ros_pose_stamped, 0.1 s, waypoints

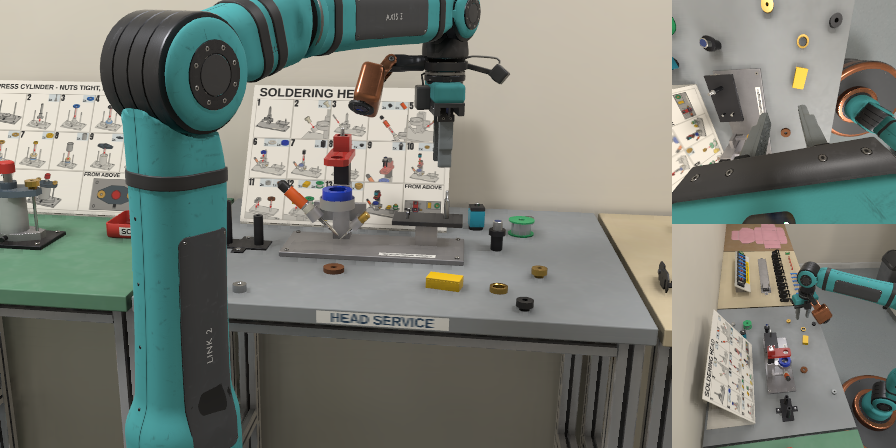R 608 -66 206, 0 0 -100, -85 -53 0, 40. Camera -568 -568 468, 82 49 -28, 51 -86 0
pose: {position: {x: 0.6081, y: -0.0664, z: 0.2058}, orientation: {x: 0.876, y: -0.483, z: 0.002, w: 0.001}}
gripper: {position: 0.0397}

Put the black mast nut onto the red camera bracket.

pose: {position: {x: 0.5610, y: -0.1933, z: 0.1350}, orientation: {x: 0.897, y: -0.441, z: 0.001, w: 0.004}}
